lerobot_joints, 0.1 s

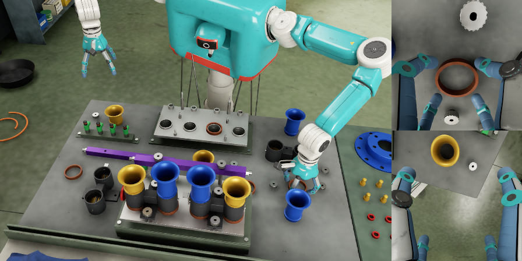R joints 97 67 -84 106 -75 84 -33, 450 -248 220, 1 0 -100, 2 -100 0, 126, tips 0 -73 123, 72 0 123, 0 72 123, -72 0 123. L joints 52 95 -81 102 -86 56 -74, 353 535 19, -1 0 -100, -3 -100 0, 66, tips 0 40 123, 41 0 123, 0 -40 123, -40 0 123. Torso joints 433. Base. Camera 1107 670 916, -58 -43 -69, -59 80 0
{"right_j1.pos": 96.7, "right_j2.pos": 66.7, "right_j3.pos": -84.2, "right_j4.pos": 106.3, "right_j5.pos": -75.4, "right_j6.pos": 83.7, "right_j7.pos": -32.9, "right_grip.pos": 100, "right_thumb_x.pos": 0.0, "right_thumb_y.pos": -72.6, "right_thumb_z.pos": 123.2, "right_index_x.pos": 72.4, "right_index_y.pos": 0.0, "right_index_z.pos": 123.3, "right_middle_x.pos": 0.0, "right_middle_y.pos": 72.4, "right_middle_z.pos": 123.3, "right_ring_x.pos": -72.4, "right_ring_y.pos": 0.0, "right_ring_z.pos": 123.3, "left_j1.pos": 52.0, "left_j2.pos": 95.4, "left_j3.pos": -81.3, "left_j4.pos": 102.2, "left_j5.pos": -86.3, "left_j6.pos": 56.5, "left_j7.pos": -74.2, "left_grip.pos": 52, "left_thumb_x.pos": 0.0, "left_thumb_y.pos": 39.5, "left_thumb_z.pos": 122.8, "left_index_x.pos": 40.5, "left_index_y.pos": 0.0, "left_index_z.pos": 122.9, "left_middle_x.pos": 0.0, "left_middle_y.pos": -39.6, "left_middle_z.pos": 123.1, "left_ring_x.pos": -40.0, "left_ring_y.pos": 0.0, "left_ring_z.pos": 123.1, "t1.pos": 432.8, "forward.pos": 0.0, "left.pos": 0.0, "turn_left.pos": 0.0}

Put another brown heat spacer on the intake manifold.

{"right_j1.pos": 96.7, "right_j2.pos": 66.7, "right_j3.pos": -84.2, "right_j4.pos": 106.3, "right_j5.pos": -75.4, "right_j6.pos": 83.6, "right_j7.pos": -32.9, "right_grip.pos": 100, "right_thumb_x.pos": 0.0, "right_thumb_y.pos": -72.5, "right_thumb_z.pos": 123.2, "right_index_x.pos": 72.3, "right_index_y.pos": 0.0, "right_index_z.pos": 123.3, "right_middle_x.pos": 0.0, "right_middle_y.pos": 72.3, "right_middle_z.pos": 123.3, "right_ring_x.pos": -72.3, "right_ring_y.pos": 0.0, "right_ring_z.pos": 123.3, "left_j1.pos": 51.6, "left_j2.pos": 94.8, "left_j3.pos": -81.4, "left_j4.pos": 101.7, "left_j5.pos": -86.6, "left_j6.pos": 55.9, "left_j7.pos": -74.1, "left_grip.pos": 46, "left_thumb_x.pos": 0.0, "left_thumb_y.pos": 36.4, "left_thumb_z.pos": 122.7, "left_index_x.pos": 35.5, "left_index_y.pos": 0.0, "left_index_z.pos": 122.9, "left_middle_x.pos": 0.0, "left_middle_y.pos": -34.6, "left_middle_z.pos": 123.1, "left_ring_x.pos": -35.0, "left_ring_y.pos": 0.0, "left_ring_z.pos": 123.1, "t1.pos": 432.8, "forward.pos": -0.3, "left.pos": 0.0, "turn_left.pos": 0.0}
